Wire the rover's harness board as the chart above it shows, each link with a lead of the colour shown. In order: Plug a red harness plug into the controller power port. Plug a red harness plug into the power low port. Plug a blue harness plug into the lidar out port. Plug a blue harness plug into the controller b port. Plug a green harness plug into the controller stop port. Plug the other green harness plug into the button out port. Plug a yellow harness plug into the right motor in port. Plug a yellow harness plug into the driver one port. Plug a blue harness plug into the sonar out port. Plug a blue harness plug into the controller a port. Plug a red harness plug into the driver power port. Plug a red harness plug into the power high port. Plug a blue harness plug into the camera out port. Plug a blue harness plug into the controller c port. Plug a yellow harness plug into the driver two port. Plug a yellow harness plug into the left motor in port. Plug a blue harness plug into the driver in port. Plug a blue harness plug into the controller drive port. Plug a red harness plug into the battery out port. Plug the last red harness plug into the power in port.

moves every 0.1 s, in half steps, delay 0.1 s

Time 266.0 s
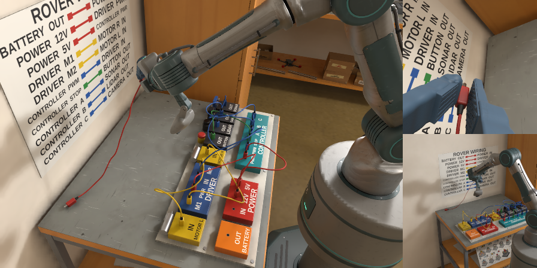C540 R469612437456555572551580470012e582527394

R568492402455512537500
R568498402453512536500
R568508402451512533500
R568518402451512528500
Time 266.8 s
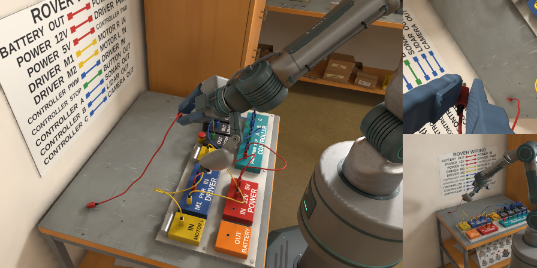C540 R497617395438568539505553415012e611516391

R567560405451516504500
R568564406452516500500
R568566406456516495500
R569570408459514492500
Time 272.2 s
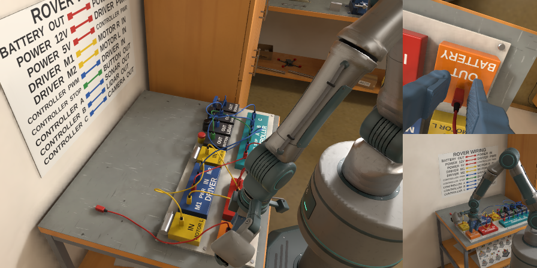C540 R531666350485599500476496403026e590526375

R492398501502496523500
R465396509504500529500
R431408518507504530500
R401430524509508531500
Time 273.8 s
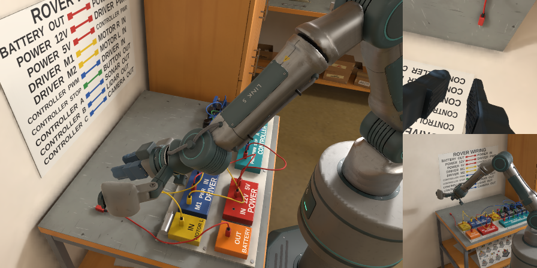C540 R455633369422555529464497407026e573536375

R458610510505492511500
R483614505504490505500
R495608502503490501500
R501586502501494497500
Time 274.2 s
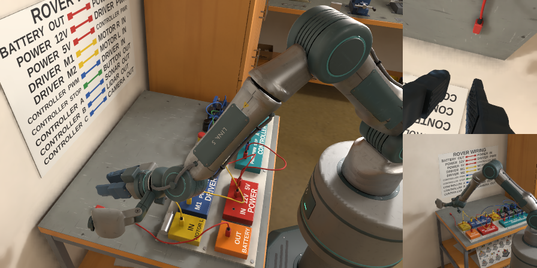C540 R444654371417548527468498405026e558551372

R503560501500498496500
R504530500501498497500
hold
hold
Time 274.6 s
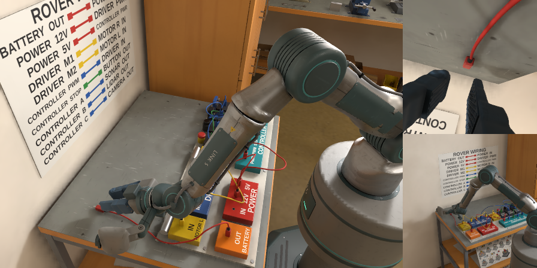C540 R444668371417549525471500404026e551560371

hold
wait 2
R502498504
hold
hold
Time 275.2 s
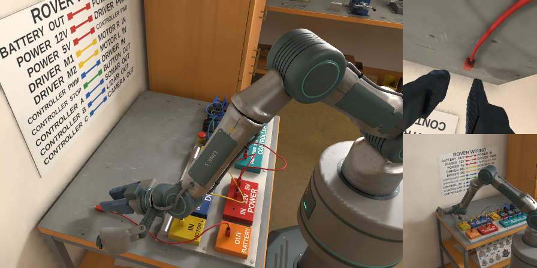C540 R444669371417550525471500404026e551560371

R503496501
hold
R501498502500500500494
R487508506500504500500
R474518510500506500500
R470522511500506500500
R474520511501506502500
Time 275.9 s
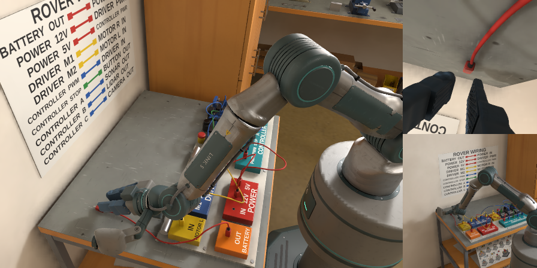C540 R441671372417550527469500405020e549563371

R482516508
R491514504
R499508503
R502504504
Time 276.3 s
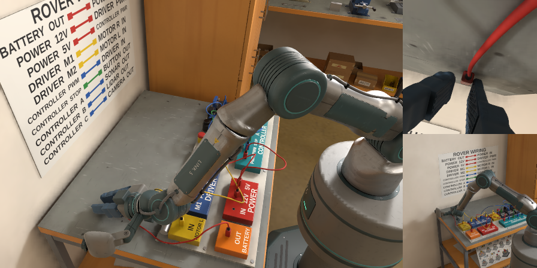C540 R436675374418549529467500406020e546569371

R502500504
hold
hold
R502500504500500500480
hold
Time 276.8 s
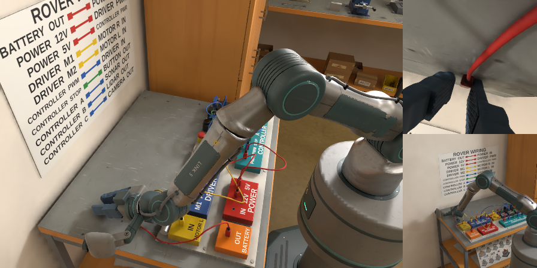C540 R436676374418549529467500406020e546569371

hold
hold
hold
hold
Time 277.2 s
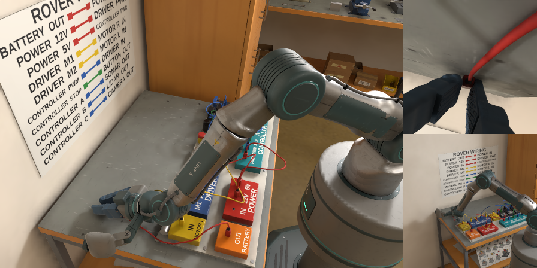C540 R436676374418549529467500406011e546569371

R502498504
R503488503
R505474502
R508458499
R512458497
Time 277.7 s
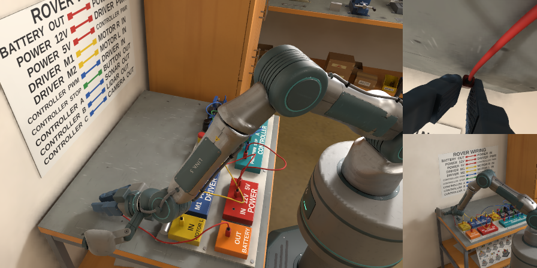C540 R437672374418549529467500406011e547566372

R510472498
hold
R503496501
hold
hold
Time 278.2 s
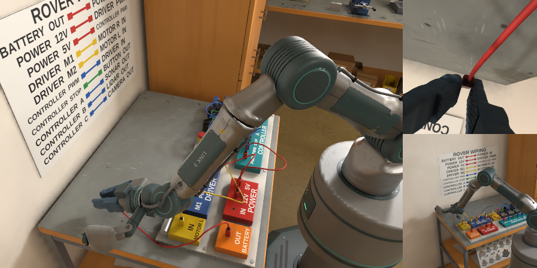C540 R438669373418549529467500406011e549563372

hold
R510472498498500501500
R521442493499498503500
R533410490502496504500
R540394487505494502500
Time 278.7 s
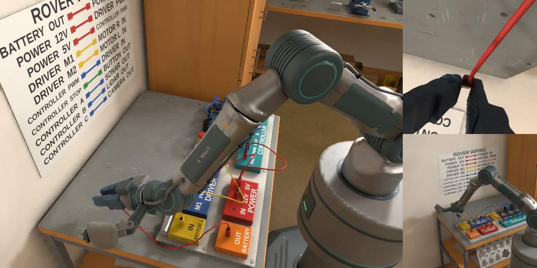C540 R441661372417548528468499405011e555555372

R544386485518486496500
R546388486535478491500
R552394490545474489500
R559402491548472485500
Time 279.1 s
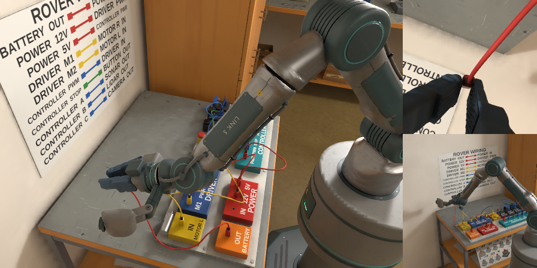C540 R450638369415546526480518404011e570538374

R567416494551470482500
R575430497552468479500
R582452503553468476500
R589470508554468474500
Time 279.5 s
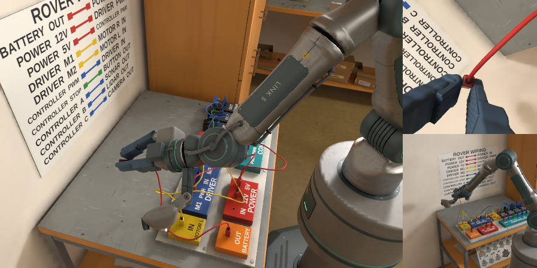C540 R465621368415548524506553416011e588526379

R591488512553466472500
R591500512553466472500
R591508512552464470500
R589510513552462470500
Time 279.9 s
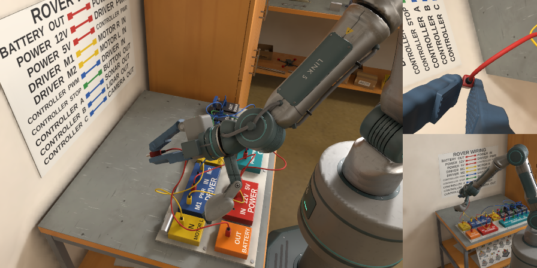C540 R482619369419554523533575443011e598521382

R590514515551462471500
R589518513550460469500
R589520513548458470500
R589524513548456470500
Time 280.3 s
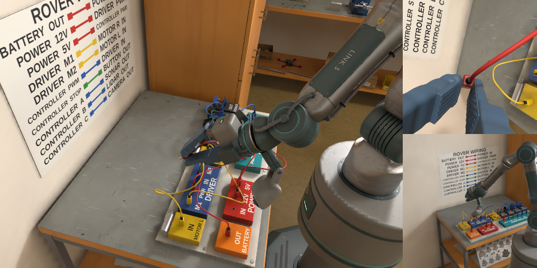C540 R500622372425562522560579486011e610517386

R587532514545456469500
R582542512544456467500
R573558511544456465500
R561572510543456463500
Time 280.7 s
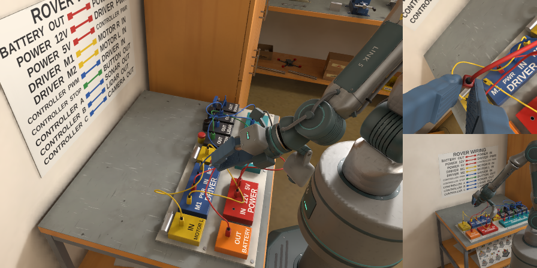C540 R520631374433572521573557538011e619515390

R549584507542458462500
R539592504539460459500
R528594505533464461500
R518590505528470464500
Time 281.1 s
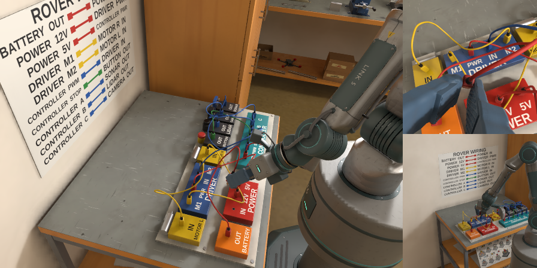C540 R530650375449582526567519572011e606518382

R513574505519482474500
R508552503511492484500
R505526502
R503506501501500497500
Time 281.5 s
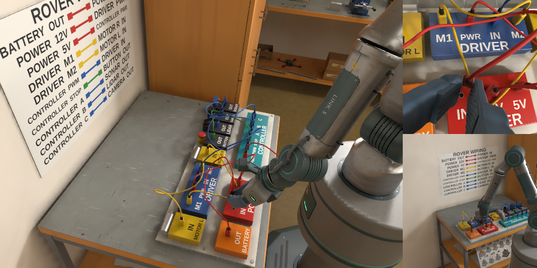C540 R531664376460586531559499581011e594524376

R503498501
hold
hold
hold
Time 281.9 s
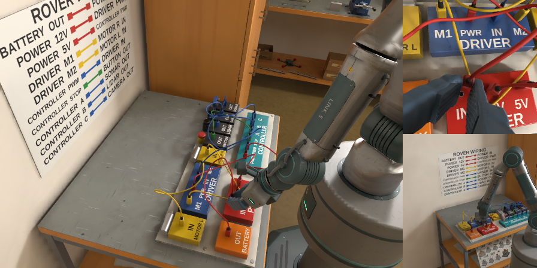C540 R531665376460586531559498581011e594524375

R504500498
R507502497
R509504496
R511504495
R511504495499498498500
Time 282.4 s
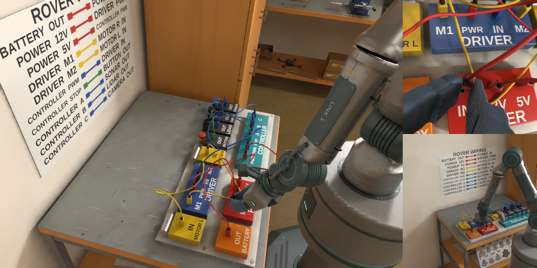C540 R533666375460586531559498581011e593524374

R511504495
R508506499
R504506500
R503508501
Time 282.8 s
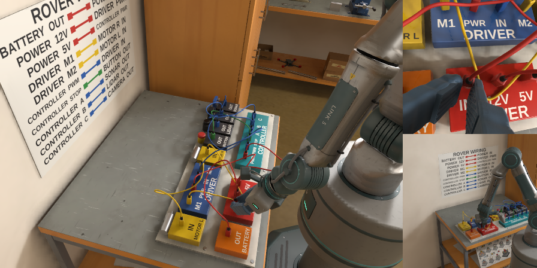C540 R534668374461587531558498581011e593525373

R503508501
R503506501497500497500
R504506500491500489500
R505506498487500482500
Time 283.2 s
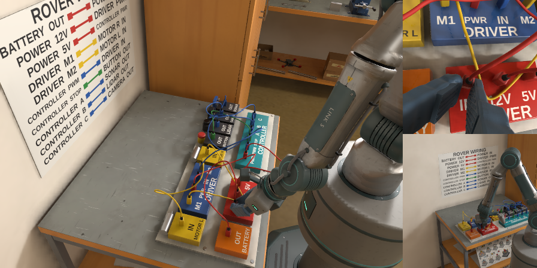C540 R534669374462588529558498581011e592525373

R505506498486502478500
R505504498484502479500
R505506498481500478500
R505506498481500478500
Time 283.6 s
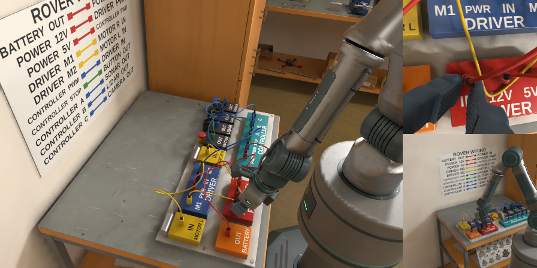C540 R535669374476595521559498581011e591524378

R507506497480500476500
R505508496485500481500
R503512497
R503516497
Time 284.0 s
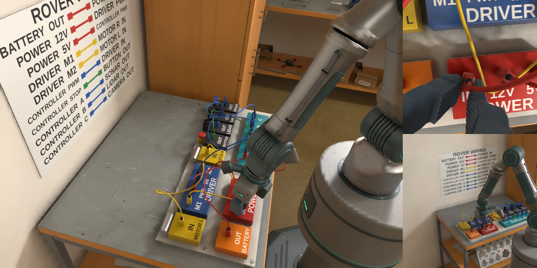C540 R535669373489599510559498581011e589525382

R503514497
R502514499
hold
hold
R502506499
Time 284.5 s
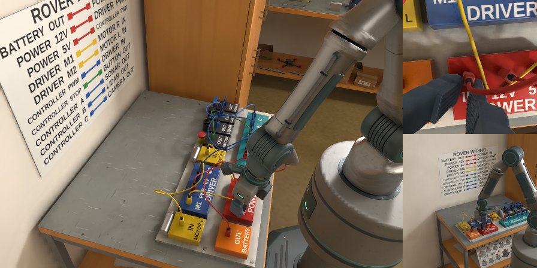C540 R535670373489599510559498581011e588525382

R502498499498500496510
R502498499499500498509
hold
R502498499498498501500
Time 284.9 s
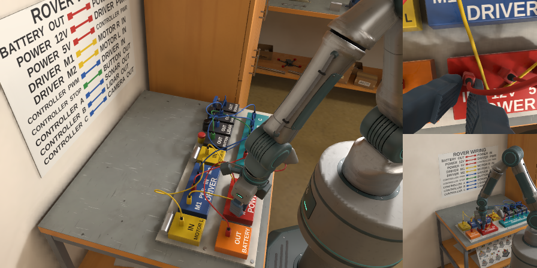C540 R536670373490599510559498581016e588525382

R502496499
R508488499
R515478495500500500520
R523464492
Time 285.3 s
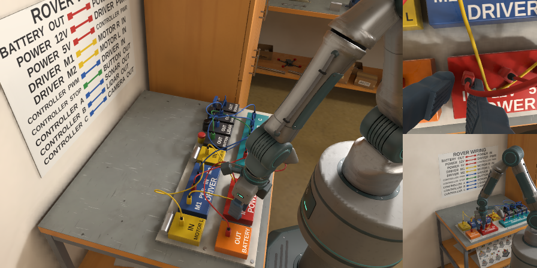C540 R536669373490599510559498581021e589525382

R523448488499498503500
R527426482501498502500
R536406477
R541394473503502497500
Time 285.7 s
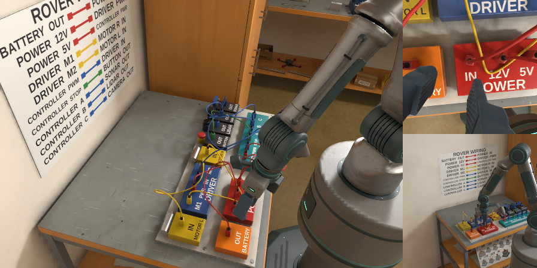C540 R542656369488599510558498582041e607518386

R543390474502504495500
R541396473
R537406475498500496500
R529428481497500499500
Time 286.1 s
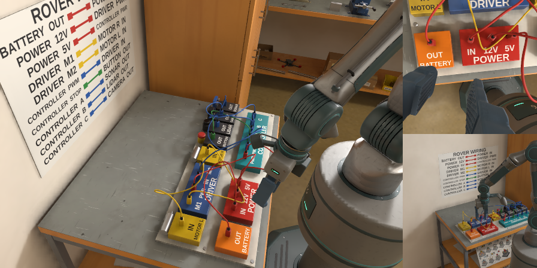C540 R549636364490599512559496580040e621514391

R518450487496498500500
R508474494
R504490498498500501500
hold
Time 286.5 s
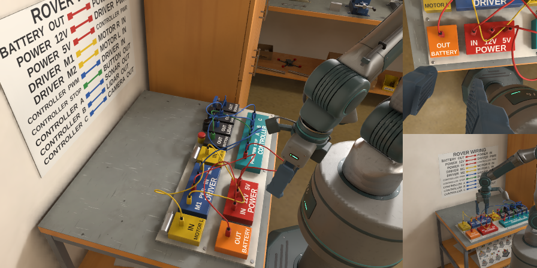C540 R553625361490599510558498581041e630514396

R503498501500500500500
R503498501
hold
hold
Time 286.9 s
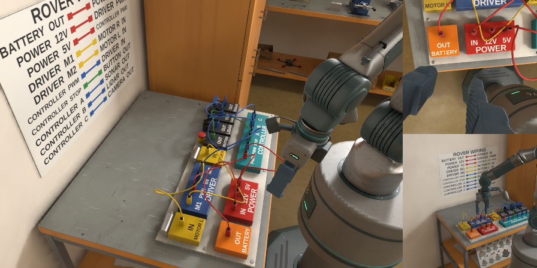C540 R553625361490599509559498581041e630514396

hold
hold
hold
hold
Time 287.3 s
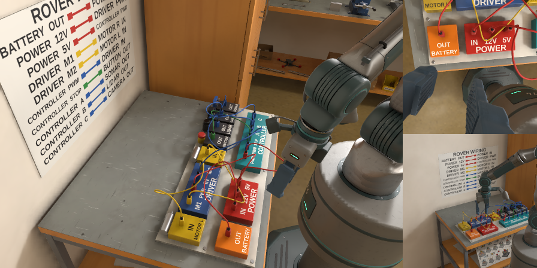C540 R553625361490599509559498581041e630514396

done
